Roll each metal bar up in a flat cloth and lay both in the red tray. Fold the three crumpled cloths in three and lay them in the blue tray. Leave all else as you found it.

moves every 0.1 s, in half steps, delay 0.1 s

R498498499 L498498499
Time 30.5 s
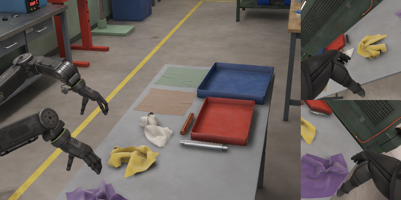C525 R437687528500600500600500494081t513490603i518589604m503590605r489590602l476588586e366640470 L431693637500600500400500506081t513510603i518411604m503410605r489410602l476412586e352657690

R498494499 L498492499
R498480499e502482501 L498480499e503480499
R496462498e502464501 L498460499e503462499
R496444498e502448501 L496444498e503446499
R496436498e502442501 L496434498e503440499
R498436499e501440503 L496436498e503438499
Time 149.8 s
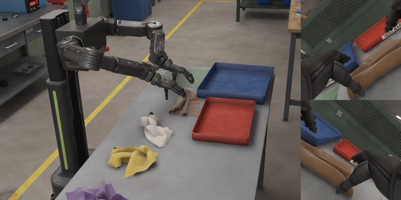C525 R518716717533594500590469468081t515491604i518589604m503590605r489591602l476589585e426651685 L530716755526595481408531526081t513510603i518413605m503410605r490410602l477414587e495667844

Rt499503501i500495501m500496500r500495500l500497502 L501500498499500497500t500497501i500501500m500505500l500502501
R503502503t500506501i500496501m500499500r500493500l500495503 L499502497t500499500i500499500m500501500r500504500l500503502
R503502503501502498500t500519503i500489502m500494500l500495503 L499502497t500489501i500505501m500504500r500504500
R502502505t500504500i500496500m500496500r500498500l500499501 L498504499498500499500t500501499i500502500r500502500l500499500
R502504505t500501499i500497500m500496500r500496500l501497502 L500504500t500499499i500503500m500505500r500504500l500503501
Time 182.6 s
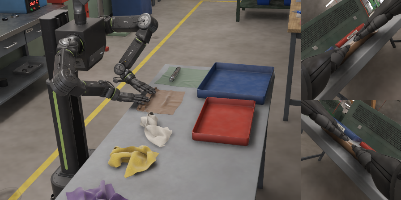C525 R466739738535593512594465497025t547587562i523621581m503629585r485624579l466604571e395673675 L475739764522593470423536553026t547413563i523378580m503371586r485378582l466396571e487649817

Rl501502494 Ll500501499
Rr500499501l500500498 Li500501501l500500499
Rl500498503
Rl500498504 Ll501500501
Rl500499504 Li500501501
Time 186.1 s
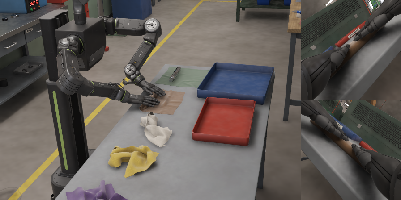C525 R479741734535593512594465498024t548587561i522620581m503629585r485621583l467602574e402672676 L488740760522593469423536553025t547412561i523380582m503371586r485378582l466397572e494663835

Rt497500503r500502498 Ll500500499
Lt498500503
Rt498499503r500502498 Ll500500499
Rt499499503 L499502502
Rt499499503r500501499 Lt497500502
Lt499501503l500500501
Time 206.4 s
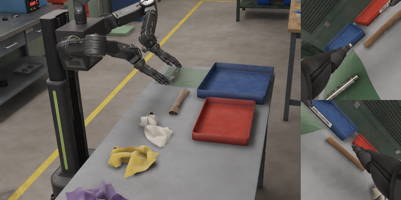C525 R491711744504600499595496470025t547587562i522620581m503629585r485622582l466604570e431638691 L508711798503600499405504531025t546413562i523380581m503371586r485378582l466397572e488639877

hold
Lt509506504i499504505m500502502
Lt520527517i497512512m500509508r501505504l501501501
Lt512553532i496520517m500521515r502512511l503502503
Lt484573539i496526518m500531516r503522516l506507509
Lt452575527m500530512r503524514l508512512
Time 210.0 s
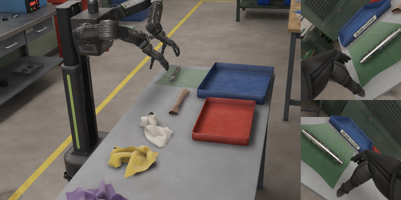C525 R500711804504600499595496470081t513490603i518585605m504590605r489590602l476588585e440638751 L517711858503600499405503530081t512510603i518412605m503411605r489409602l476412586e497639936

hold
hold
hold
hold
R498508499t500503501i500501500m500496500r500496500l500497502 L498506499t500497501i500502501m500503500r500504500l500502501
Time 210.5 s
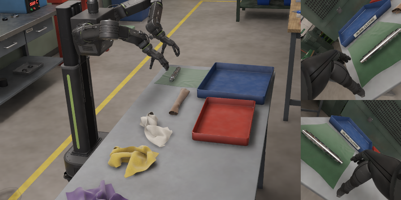C525 R500711804504600499595496470081t513490603i518585605m504590605r489590602l476588585e441638751 L517711859503600499405504530081t512510603i518412605m503411605r489409602l476412586e497639937

R496514500t500509502i500497501m500497500r500493500l500495503 L500514500t500493501i500503501
R495520502t500502501i501500500r500498500l500499501 L503522499i500505501m500505500r500506500l501503502
R495522502t500505501i500497500m500495500r500495500l500496502 L503524499t500493500i500504500m500505500r500506500l501504502
R496524500t500504500r500495500l501496502 L503524499t500495500i500503500m500505500r500506500l501506503
R496524500i500497499m500493500r500495500 L503522499t500494500i500503499m500505500r500506500l500507503
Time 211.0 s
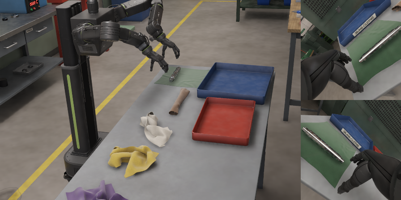C525 R500714804504600499595496470076t513495605i518582606m504585605r490584602l476583588e441640751 L518714858503600499405503530073t513502604i518418606m503416605r489417602l477416588e498641936

R496522500i500495499r500495500l500495502 L503520499t500495500i500504500m500505500r500506500l500506503
R497520501t500505500m500493500r500495500 L501520498t500494500i500506500m500507500r500506500l500506502
R497520501t500508500i500493499r500495500 L501520498t500494500i500505500m500505500r500506500l500505501
R497520501t500510500i500497500m500493500r500493500l500495501 L501520498t500494500i500507500m500507500r500506500l500507501
R496520500t500509500i500497500l500492501 L500520500t500495500r500506500l500505500
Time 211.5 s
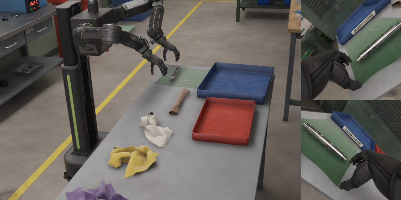C525 R499719804504600499595496470058t513504605i518573606m504576605r490576602l477577591e443643751 L519719858503600499405503530057t513494604i518425605m503425605r489426602l477426591e499644935

R496520500t500503500i500494500m500493500r500493500 L500518500t500495500i500507500m500507500r500506500l500506500
R497518501t500502500i500491500r500495500l500495500 L500518500t500495500r500505500l500505500
R497516501t500502500i500491500m500495500r500495500l500495500e508506506 L500518500t500496500i500505500m500505500r500505500l500505500
R497516501i500495500m500495500r500495500l500495500 L500518500t500496500i500505500m500505500r500505500
R497516501t500503500i500496500m500495500r500495500l500495500 L500516500t500496500i500505500m500505500r500505500l500503500e503504493
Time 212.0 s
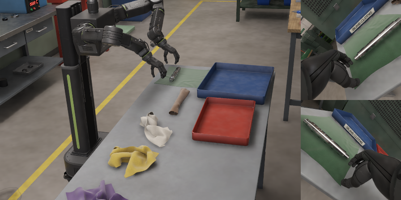C525 R499723804504600499595496470043t513511605i518564606m504568605r490567602l477567592e444646751 L519723858503600499405503530042t513487604i518433605m503433605r489434602l477435592e500647934

R497516501t500504500m500495500r500495500 L500514500t500496500i500505500m500505500
R497516501i500497500m500495500r500495500l500497500 L499514502t500496500i500505500m500505500r500504500l500503500
R498514499t500505500m500495500 L497514501t500501500i500501500m500501500l500502500
R500514500t500505500i500497500m500495500r500497500l500497500 L497514501t501491498i500505499m500503499r500503500l500503500
R500514500t500505499i500496499m500499499 L498514499t500499500i500502500m500502500r500501500
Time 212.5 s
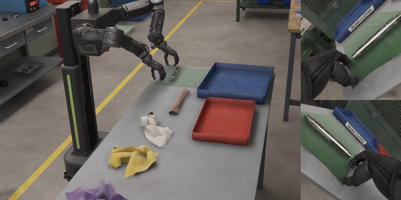C525 R499726804504600499595496470032t513516605i517560606m504560605r490560602l476562592e445648752 L519726858503600499405503530032t513483604i518439605m504439605r489440602l477438592e500648933

R497514501t501516496i500489498m500496499r500497500l500497500 L500512500t500496500i500503500m500501500r500502500l500503500
R497512501t500502500i500498500m500499500r500498500 L500512500t501485496i500508498m500505499
R497510501t501513496i500494498m500496499 L497510501t500498500i500502500m500503500
R497508501t499496502i500504501m500500501 L497510501t501487497i500507498m500504499
R497508501t499497501 L497508501t499507502i500497501m500500501
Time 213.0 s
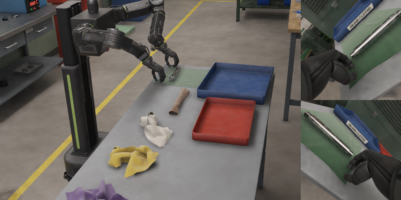C525 R499729804504600499595496470014t514528603i517552604m504556604r490557602l476559592e446650752 L519729858503600499405503530015t513472603i518446604m504444605r489442602l477441592e501650932

R498508499 L498508499
R498508499 L498506499
R498506499 L498506499
R497504501t500499500 L499504502
L499504502
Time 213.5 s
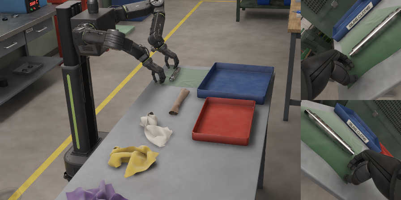C525 R499731804504600499595496470021t512523604i518556606m504557606r490557602l476559592e446651752 L519731857503600499405504530022t512478604i518444605m504443605r489442602l477441592e501651932

hold
R500502500 Lt500501501
hold
Rt500497501
hold
R500502500t501503499i500497499m500498499r500495500l501496500 Lt500498500m500501500r500505500l500504500
R503502499t501513497i500492498m500495499r500493500l501493500 L502504501t501488497i500505499m500504499r500506500l500506500
R505502498t503523492i500487496m500493498 L504504500t500497500i500504500m500503500r500503500l500503500
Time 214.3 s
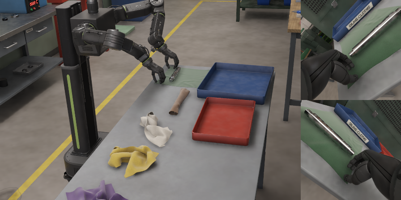C525 R499731804504600499595496470021t512523604i518556605m504557606r490556602l477558592e446651752 L519731858503600499405503530021t513477605i518443605m504443605r489443602l477442592e501651932

Rt504532484i499482493m500490496l500496500 L505502498t501488497i500506499m500504499r500503500l500503500
R504500500t505530481i499482492m500489496r500497500l500497500 L505500498t500503501i500499500m500501500l500501500
R503498499m500490496r500497500 Lt500499500i500501500m500501500r500503500l500502500
R503498499t505524485i499481492r500497500l500497500 L504500500t501486494i500508497m500505498r500504500l501503500
R503498499t504523485i498480491m500493497r500497500l500497500 L503500499t504472484i499517493m500509496
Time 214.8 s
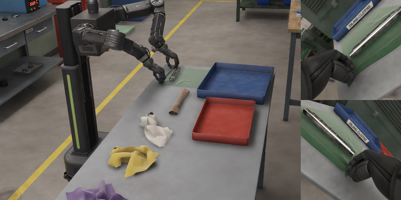C525 R500731804504600499595496470000t514541599i518549604m503548603r490549602l477550592e446651752 L521731857503600499405503530009t513469603i518447604m504448605r489449602l476447592e501651932

R503500499m501492497r500497500l500497500 L503500499t505468479i499519491m500511495l500503500
Rt503518489i496482492m501493498r500497500l500497500 Lt505473482r500502500l500502500
Rt502512494i497485495m501495499 Li499518492m501506498
Rt501507497i497488496m500496499r500498500l500498500 Lt504479486i497519492m501506498r500502500l500502500
Rt501511495i495487495m500495498r500498500l500498500 Lm501507498r500502500l500502500
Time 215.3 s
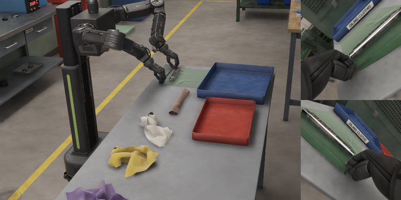C525 R501731804504600499595496470000t515543599i521548605m504547604r490545602l477546592e446651752 L521731857503600499405503530000t514455597i521451604m503454602r489453602l477451592e501652931

R500500500t501509496i496487495m500496499r500498500 L500500500t503480486i495519491m500508497r500503500l500503500
Rt503519489i497481492m501493497 Lt504479486i497521491
Rt505525483i498477489m501490496l500499500 Lt504479485i497521490m500508496l500502500
Rt506526482i498476488m501490495r500499500 L500500500t504478485m501509497r500501500l500502500
Lt504477484i497522489m501510496r500502500l500502500
Rt505526481i497475487m501489494r500499500l500499500
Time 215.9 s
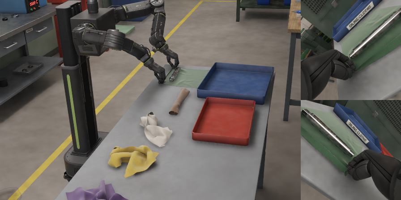C525 R501731804504600499595496470000t513543600i519548606m503546605r490542602l477544592e446651752 L521731857503600499405504530000t514454598i519452605m502455603r489456602l476455592e501652931

R500502500t505526481r500499500 Lt504477483i497523489r500502500l500502500
Rr500499500l500498500e505494504 Lt504477482m502510495r500502500
Rt505526481i497474487m502493497r500499500 Lt505476482
Rr500499500 Li498524488
Rt506523483 Ll501501500
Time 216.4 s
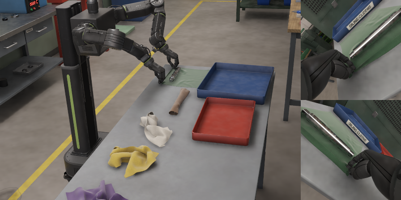C525 R501731804504600499595496470000t512547598i519548606m503540601r490541602l476542592e446650753 L522731857503600499405504530000t513454599i518452606m501456604r489459602l476457592e501651931

Rm501495498r500499500 Lr500501500
Rm500495497 Lm503510495
Ri497473486m500494497 Lt505475481
R498502499
R498498499t506523483r500499500l500499500 L497498501
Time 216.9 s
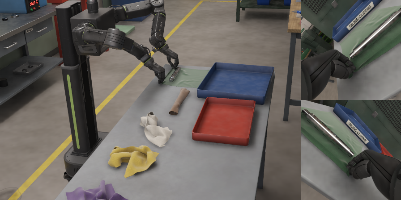C525 R501731804504600499595496470000t512547598i519549606m503539602r490540602l476542592e447650753 L522731857503600499405504530000t514454599i518452606m503456604r489460602l477458592e501651931

R496496498 L497494501
R496494500 L497492501
R496492500i497472486 L495492502i497525487
R493492501
R493494501m501494497l501499500 L492496503
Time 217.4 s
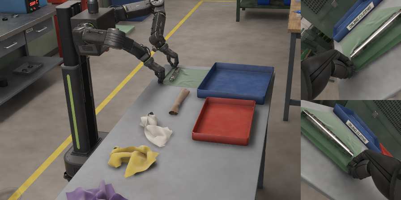C525 R501730804504600499595496470000t511550597i519546606m503540602r490539602l476541592e446650752 L521730857503600499405503530000t514454599i519452606m504455605r489460602l477458592e501651932

R490498502r500499500 L492496503
R488500503 L489498504t504475481
R485500504t507517487i498483490 L487498505
R485498504 L485498504
R485498504 L482498505m500512494e499498502
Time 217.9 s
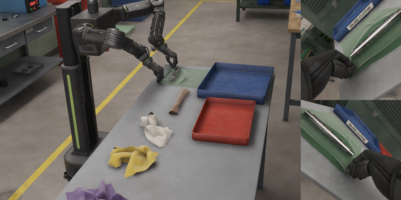C525 R499730804504600499595496470000t511554595i517537603m503538602r490538602l477540592e446650752 L520730858503600499405504530000t514454600i519452606m504455605r489460602l477458592e501651932

R484498506i498484491 L482500505l500501500e500496496
R482500505 L482500505
R482500505 L482500505
R482500505 L482498505m496512493
R482498507 L482498507
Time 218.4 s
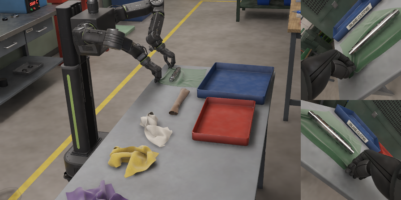C525 R496730805504600499595496470000t511554595i517537603m503538602r490538602l477540592e445650752 L516730859503600499405504530000t517454600i520452606m507455605r489460602l477459592e501650933

R482498505 L482498507
R482498505 L482500505
R482500505t506512492i498487493m501497499r500504500l500504500 L484500506
R484500506t504505498i500491495m501499500 L484500506
R484500506t502498503i500495497m501501501 L484500506
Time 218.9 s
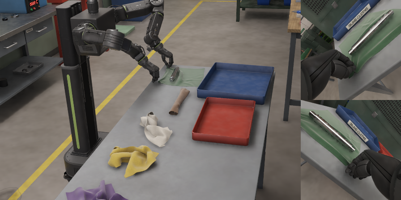C525 R493730806504600499595496470000t511554595i518538603m503538602r490539602l477541592e445651751 L513730860503600499405504530000t516454600i520452606m507455605r489460602l477459592e500651933

R482498505t501491506i502499498m501502501 L482498505
R482498505t500485508i503503499m500504502 L482498505
R485498504e500496500 L485498504
Rt497486507i500502500e503496503
Rt498487505i501502500
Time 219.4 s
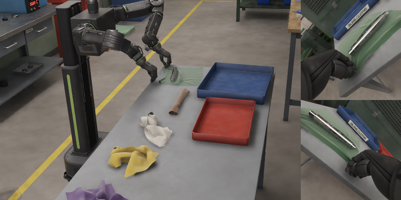C525 R490730807504600499595496470000t513551599i519539602m503539603r490542602l477544592e445651751 L510730860503600499405504530000t516454600i520452606m507455605r489460602l477459592e500651934

hold
Rt497487505m500503502
Rt497489504i501501500m500502501
R497496501t497489504i501500500r500501500
R500488500t496486504i501502501m500505502r500503500l500503500
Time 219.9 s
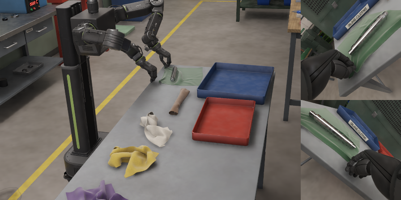C525 R490730807504600499595496470000t513550600i520540601m503539603r490542602l477544592e445650751 L510730860503600499405503530000t516454600i520452606m507455605r489460602l477459592e500651934

R502482501t496483505i501504500m500507502r500505500l500505500
R504480500t496479506i502510502m499511502r500507500
R504482500t496480506i502509502m500510502r500505500l500505500
R507482499t495480506i502510502m500511502r500505500l500505500
R507484499t496484504i501505501m500507502
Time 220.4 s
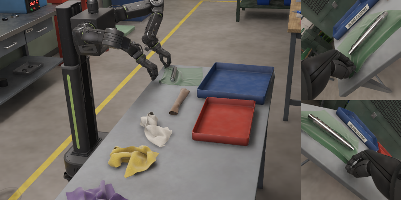C525 R490726807504600499595496470000t511537604i522547603m503546604r490549602l477549592e444649751 L510730860503600499405503530000t516454600i520452606m507455605r489460602l477459592e500651934

R510488498t499492501i500505501m500505501r500504500l500505500
R512492498t501497500i498503501r500502500l500503500
R514496497500496500500t502497499i497504501m500503500r500503500l500503500
R519498497500494500500t502499499i497501501m500501500r500501500l500501500
R525498493500494500500t502497499i498502501m500503500r500503500l500503500
